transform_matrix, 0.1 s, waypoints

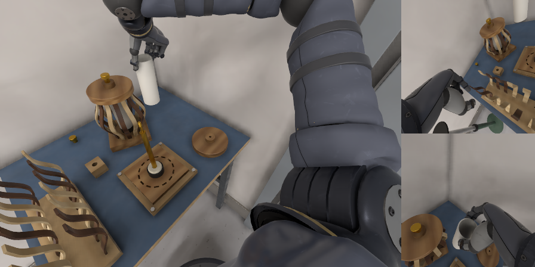R 609 -226 339, 33 18 -93, 48 -88 1, 48, tips 15 13 124, 24 74 125, 7 77 125, -10 42 58, -22 41 53. L 490 211 310, 0 0 -100, -95 32 0, 11, tips 15 -29 124, 15 -65 125, 6 -44 74, -10 -40 66, -22 -39 60. Base. Camera 113 -49 570, 53 -42 -73, -62 -79 0
right matrix: 0.810 0.482 0.335 0.609 0.448 -0.876 0.178 -0.226 0.379 0.006 -0.925 0.339; gripper: 0.048; thumb: 0.015 0.013 0.124; index: 0.024 0.074 0.125; middle: 0.007 0.077 0.125; ring: -0.010 0.042 0.058; little: -0.022 0.041 0.053
left matrix: -0.325 -0.946 0.002 0.490 -0.946 0.325 0.000 0.211 -0.001 -0.002 -1.000 0.310; gripper: 0.011; thumb: 0.015 -0.029 0.124; index: 0.015 -0.065 0.125; middle: 0.006 -0.044 0.074; ring: -0.010 -0.040 0.066; little: -0.022 -0.039 0.060
base: 0.000 0.000 0.000

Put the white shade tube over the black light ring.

right matrix: 0.812 0.484 0.327 0.575 0.449 -0.875 0.179 -0.202 0.373 0.001 -0.928 0.363; gripper: 0.033; thumb: 0.016 0.020 0.123; index: 0.024 0.070 0.125; middle: 0.007 0.073 0.124; ring: -0.010 0.041 0.059; little: -0.021 0.041 0.053
left matrix: -0.325 -0.946 0.003 0.489 -0.946 0.325 0.000 0.211 -0.001 -0.003 -1.000 0.311; index: 0.015 -0.066 0.125; little: -0.021 -0.039 0.060
